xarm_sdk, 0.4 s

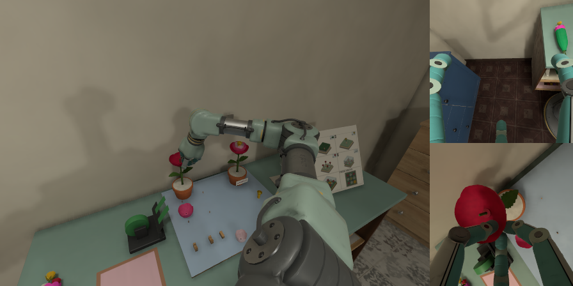R 469 -560 209, 43 -11 -90, -87 21 -44, 8, tips 0 -14 148, 9 5 147, -10 6 147. L 335 434 402, 73 -24 -64, -15 -97 19, 142, tips 0 82 147, 71 -41 147, -71 -41 147. Base. Head -61 31. Camera 68 -79 668, 42 -75 -51, -87 -49 0
right.set_servo_cartesian([469.5, -560.2, 208.6, -153.9, -0.4, -103.6])
right.set_gripper_position(48)
right.move_thumb(0.0, -13.6, 147.5)
right.move_index(9.3, 5.5, 147.1)
right.move_middle(-10.0, 5.7, 147.5)
left.set_servo_cartesian([334.5, 433.6, 402.1, 163.2, -48.3, 4.2])
left.set_gripper_position(850)
left.move_thumb(0.0, 82.0, 146.6)
left.move_index(71.1, -41.0, 146.5)
left.move_middle(-71.1, -41.0, 146.5)
base.move(0.0, 0.0, 0.0)
head.move(-60.6, 30.6)

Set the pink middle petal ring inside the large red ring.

right.set_servo_cartesian([445.0, -554.0, 240.3, -154.7, -1.1, -107.2])
right.set_gripper_position(406)
right.move_thumb(0.0, -44.8, 146.4)
right.move_index(38.4, 22.4, 146.8)
right.move_middle(-38.7, 22.5, 146.1)
left.set_servo_cartesian([334.4, 433.7, 402.1, 163.2, -48.2, 4.2])
